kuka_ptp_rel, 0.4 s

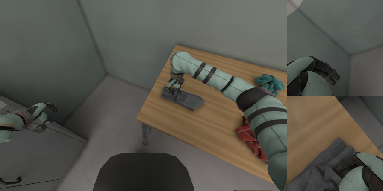R joints 64 41 -54 86 107 -120 27, 494 -191 35, -27 -61 -74, 30 68 -67, 22, tips 12 22 104, 18 57 105, 4 57 105. L joints -45 88 26 142 46 -61 93, 334 395 92, 9 1 -100, -97 -23 -9, 34, tips 13 -16 104, 18 -63 105, 3 -62 105. Torso joints 224. Base. Head 0 48. Camera 146 1 535, 55 0 -84, 0 -100 0

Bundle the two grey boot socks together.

R: PTP_REL {A1 2.14, A2 -4.69, A3 0.81, A4 -4.41, A5 -2.05, A6 2.53, A7 -1.42}
R: GRIP(21.8)
L: PTP_REL {A1 0.01, A2 0.00, A3 -0.01, A4 0.03, A5 0.00, A6 -0.05, A7 0.03}
